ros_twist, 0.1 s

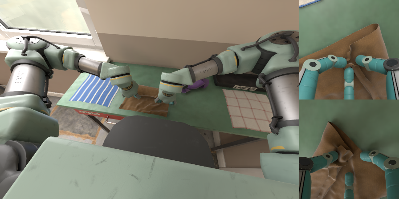R 432 -21 766, 34 0 -94, -94 -1 -34, 47, tips 0 -32 147, 28 16 147, -27 16 147. L 435 170 763, 34 0 -94, 94 1 34, 16, tips 0 22 142, 12 -7 140, -11 -7 140. Base. Head 10 56. Camera 96 13 1246, 55 10 -83, 17 -99 0

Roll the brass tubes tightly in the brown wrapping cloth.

right_twist: {linear: {x: -0.021, y: -0.002, z: 0.011}, angular: {x: -0.02, y: 0.09, z: 0.00}}
right_gripper: {position: 0.046}
right_thumb: {thumb_x: 0.000, thumb_y: 0.000, thumb_z: 0.000}
right_index: {index_x: 0.000, index_y: 0.000, index_z: 0.000}
right_middle: {middle_x: 0.000, middle_y: 0.000, middle_z: 0.000}
left_twist: {linear: {x: -0.022, y: 0.008, z: 0.016}, angular: {x: -0.01, y: 0.09, z: 0.00}}
left_gripper: {position: 0.045}
left_thumb: {thumb_x: 0.000, thumb_y: 0.000, thumb_z: 0.000}
left_index: {index_x: 0.000, index_y: 0.000, index_z: 0.000}
left_middle: {middle_x: 0.000, middle_y: 0.000, middle_z: 0.000}
cmd_vel: {linear: {x: 0.000, y: 0.000}, angular: {z: 0.00}}
head: {pan: 0.00, tilt: 0.00}
